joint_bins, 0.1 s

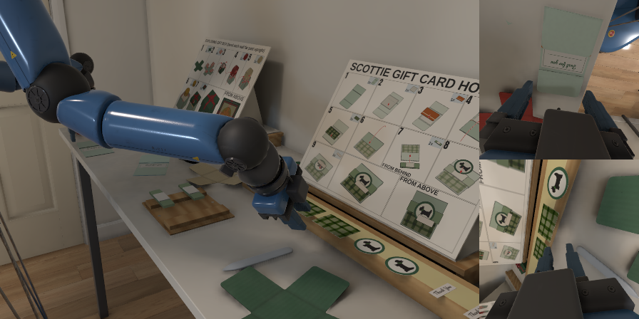R joints 66 19 68 38 -72 1, 418 -642 82, 65 0 -76, -73 -29 -62, 26. L joints 4 7 85 0 -92 -109, 480 240 32, -1 0 -100, -96 27 0, 94. Torso joints 812. Base. Camera -162 -1059 452, 67 65 -35, 70 -72 -1

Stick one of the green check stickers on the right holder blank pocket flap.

129 124 126 143 144 140 72 128 128 128 128 128 128 255 128 128 128 128
